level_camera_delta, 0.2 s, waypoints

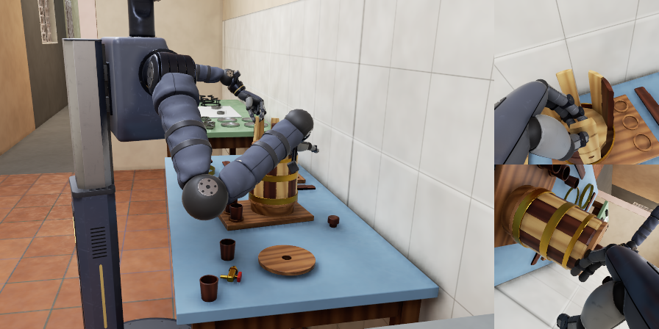R 171 304 1237, 64 40 66, -76 19 62, 54, tips 15 12 124, 24 81 125, 7 81 126, -10 40 66, -21 39 59. L 46 322 1855, 11 89 -43, -97 0 -24, 5, tips 15 -37 124, 24 -57 125, 6 -58 125, -10 -43 56, -22 -42 51. Base. Camera 559, 0 27 96, 100 -2 0

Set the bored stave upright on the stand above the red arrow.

R500500500500501501499i500500500m500500500r500501500l500500500 L498510500500500500495t503479491i498511496m499510495r500501500l501500500 B500500499
